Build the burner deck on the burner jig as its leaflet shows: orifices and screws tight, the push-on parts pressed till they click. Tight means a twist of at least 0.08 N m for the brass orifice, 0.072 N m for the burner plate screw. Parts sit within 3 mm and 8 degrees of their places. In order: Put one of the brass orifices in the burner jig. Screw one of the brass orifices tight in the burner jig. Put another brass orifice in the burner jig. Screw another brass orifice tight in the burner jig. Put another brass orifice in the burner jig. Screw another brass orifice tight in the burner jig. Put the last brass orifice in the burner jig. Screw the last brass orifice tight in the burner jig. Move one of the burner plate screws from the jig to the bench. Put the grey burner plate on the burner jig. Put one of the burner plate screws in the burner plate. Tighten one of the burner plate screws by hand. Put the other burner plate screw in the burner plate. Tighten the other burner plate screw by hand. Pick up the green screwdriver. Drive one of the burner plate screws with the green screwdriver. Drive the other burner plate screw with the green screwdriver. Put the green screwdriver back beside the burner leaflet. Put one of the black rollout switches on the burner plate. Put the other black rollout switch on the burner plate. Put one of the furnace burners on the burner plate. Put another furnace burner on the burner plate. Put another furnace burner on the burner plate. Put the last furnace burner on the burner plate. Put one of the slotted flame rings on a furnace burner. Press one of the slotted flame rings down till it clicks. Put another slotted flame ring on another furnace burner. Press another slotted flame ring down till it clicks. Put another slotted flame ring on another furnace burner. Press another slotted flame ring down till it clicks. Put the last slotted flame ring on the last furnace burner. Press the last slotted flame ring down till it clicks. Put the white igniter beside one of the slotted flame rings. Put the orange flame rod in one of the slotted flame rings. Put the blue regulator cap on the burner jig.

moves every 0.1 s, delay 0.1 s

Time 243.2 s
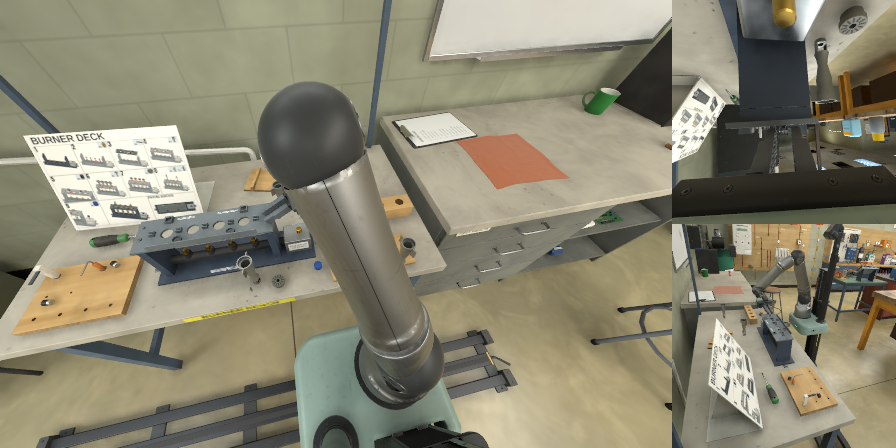C553 R455616343417541463542502409017e497531299

hold
R500500500502500497497
R500500500504500493500
R500500499506500486500
R500501500509499480500
R501500500511499477500e509488470
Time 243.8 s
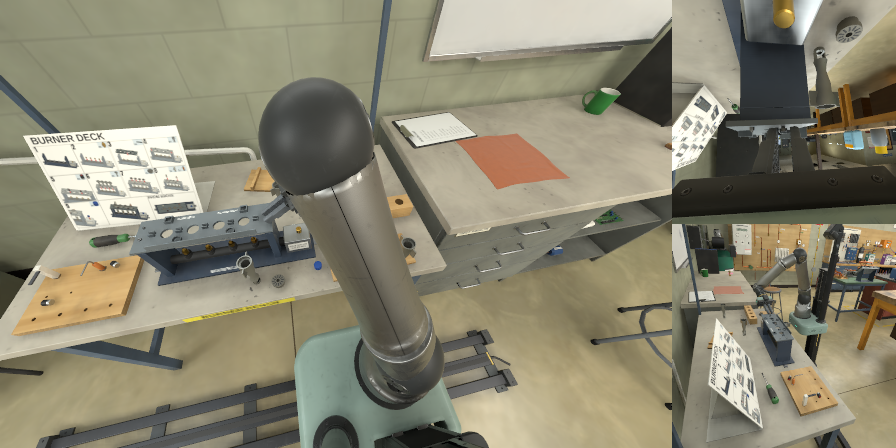C553 R455616343422553465542502409014e499528293

R501501501511499475500
R500502500512499475500
R500503501512500475500
R500503501512500475500e494499478
R500503501511499475500
